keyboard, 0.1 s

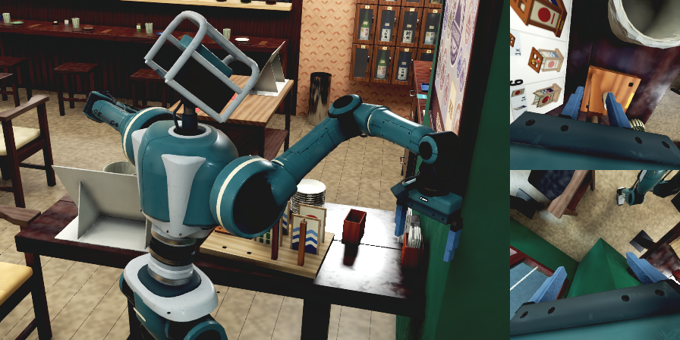R 363 598 980, 0 100 0, -63 0 78, 110. L -345 902 1904, 1 100 -1, 22 1 97, 42. Base. Camera 1800, 1 41 91, 100 -3 0

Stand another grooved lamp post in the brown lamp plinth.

L> r6
